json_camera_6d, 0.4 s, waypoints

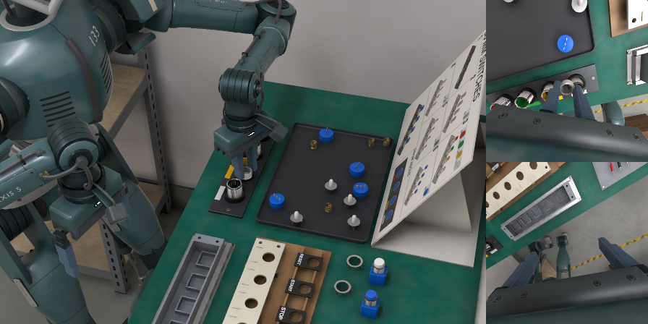R -227 128 1273, 4 73 68, -57 58 -58, 110. L 5 13 1622, 6 73 68, -73 50 -46, 24. Base. Camera 1195, -4 -73 -68
{"right": {"position": [-0.227, 0.128, 1.273], "rotation": [0.824, 0.361, -0.437, -0.565, 0.583, -0.583], "gripper": 0.110}, "left": {"position": [0.005, 0.013, 1.622], "rotation": [0.677, 0.475, -0.562, -0.734, 0.496, -0.465], "gripper": 0.024}, "base": [0.000, 0.000, 0.000]}

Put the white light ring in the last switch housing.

{"right": {"position": [-0.227, 0.128, 1.273], "rotation": [0.824, 0.361, -0.437, -0.565, 0.584, -0.583], "gripper": 0.110}, "left": {"position": [-0.019, 0.023, 1.620], "rotation": [0.677, 0.477, -0.560, -0.734, 0.493, -0.467], "gripper": 0.022}, "base": [0.000, 0.000, 0.000]}
